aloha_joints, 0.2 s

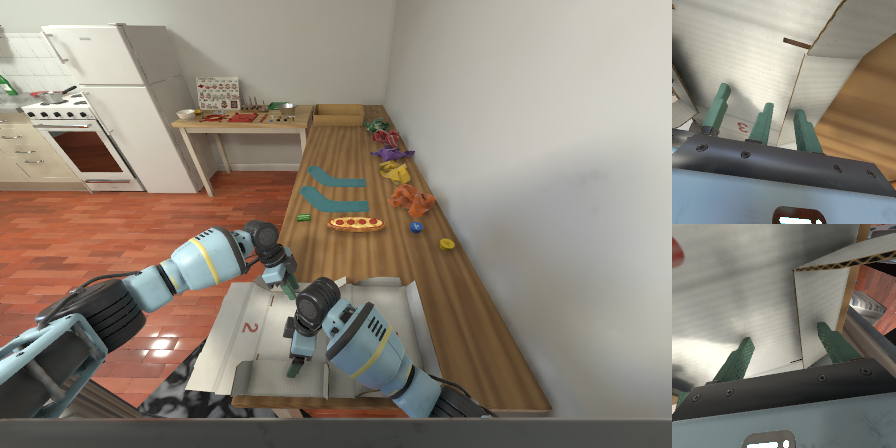R joints 34 -6 -48 88 33 -97 -34, 328 103 24, -15 33 -93, -99 -1 15, 89. L joints 69 27 -72 72 84 -80 -52, 485 125 50, -18 -31 -93, 98 -6 -17, 30. Torso joints 504. Base. Head 0 41. Camera 111 -1 638, 75 0 -66, 0 -100 0
[1.203, 0.466, -1.261, 1.260, 1.459, -1.391, -0.911, 0.27, 0.595, -0.106, -0.834, 1.530, 0.570, -1.698, -0.598, 0.81, 0.504, 0.000, 0.000, 0.000, -0.001, 0.720]

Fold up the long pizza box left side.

[1.199, 0.458, -1.266, 1.239, 1.462, -1.394, -0.921, 0.27, 0.587, -0.100, -0.845, 1.503, 0.543, -1.665, -0.601, 0.81, 0.503, 0.000, 0.000, 0.000, -0.002, 0.722]
